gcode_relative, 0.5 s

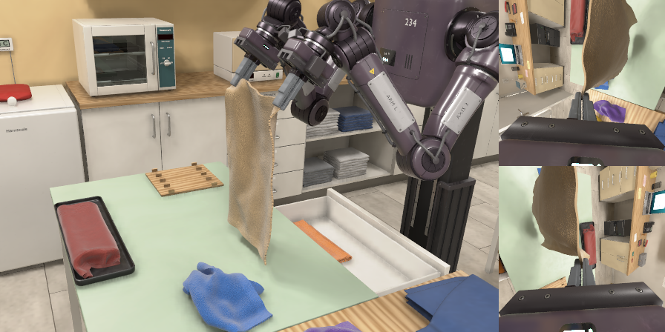R 541 -101 1230, 59 0 -81, 81 0 59, 3. L 540 109 1231, 59 0 -81, -81 0 -59, 3. Base. Camera 1041 950 1482, -42 -83 -38, -89 45 2

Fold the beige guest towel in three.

T1 G91 G1 X0.6 Y-4.4 Z-0.6 A0.0 B0.0 C0.0 S3.3
T2 G91 G1 X0.6 Y-4.4 Z0.1 A0.0 B0.0 C0.0 S3.3
M100 (base) 8.0 -97.3 0.1
